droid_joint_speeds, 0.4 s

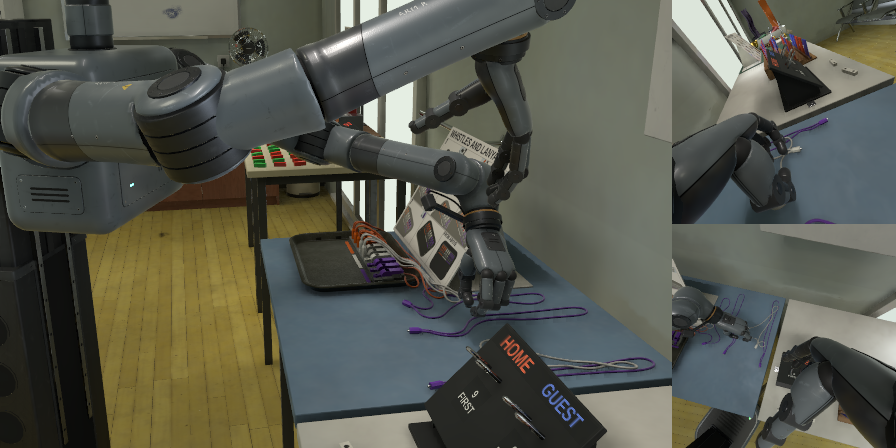R joints 80 49 -44 57 -88 107 -152, 589 -137 385, -62 24 -75, 78 15 -61, 96, tips 17 -13 122, 29 106 123, 6 107 125, -18 107 121. L joints 49 43 -50 81 89 -60 -24, 621 105 74, -18 -8 -98, -49 87 2, 8, tips 17 -29 107, 25 -64 109, 6 -44 75, -13 -40 66. Torso joints 657. Base. Camera 597 -975 558, -18 94 -30, 98 18 -1

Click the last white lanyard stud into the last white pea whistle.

[0.00, 0.00, 0.00, 0.01, 0.00, 0.00, 0.01, 0.00, 0.000, 0.000, 0.000, 0.000, 0.000, 0.000, 0.000, 0.000, 0.000, 0.000, 0.000, 0.000, 0.23, -0.54, -0.01, -0.91, 0.25, -0.24, -0.52, 0.91, 0.000, 0.000, 0.000, 0.000, 0.000, 0.000, 0.000, 0.000, 0.000, 0.000, 0.000, 0.000, 0.000, 0.000, 0.000, -0.002]
